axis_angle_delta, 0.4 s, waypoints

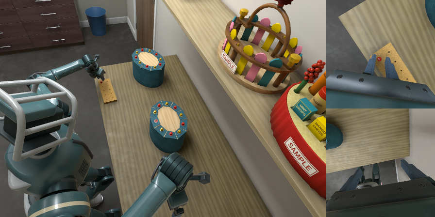R 385 -288 413, 0 0 -100, 0 -100 0, 110. L 275 653 61, 23 24 -94, 72 -70 0, 26. Base. Camera 263 -437 1080, 26 56 -79, 94 -33 7

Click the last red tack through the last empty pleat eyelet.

right position: 0.0 0.0 0.0
left position: -0.2 0.0 -2.3
